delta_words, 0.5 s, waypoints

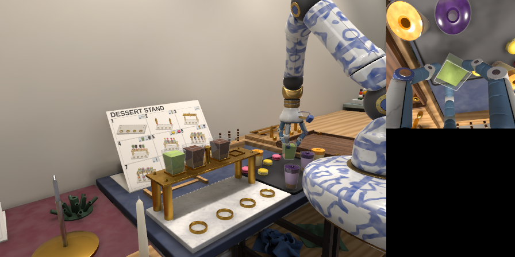R 379 306 1019, -1 100 0, -100 -1 9, 46, tips 0 -27 145, 30 14 146, -29 14 146. Base. Camera 399, -1 22 98, 100 4 0

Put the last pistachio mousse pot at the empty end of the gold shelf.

R left 61 up 113 near 48 ccw 9 close 15t500502499i490498498m510498497 B500500500
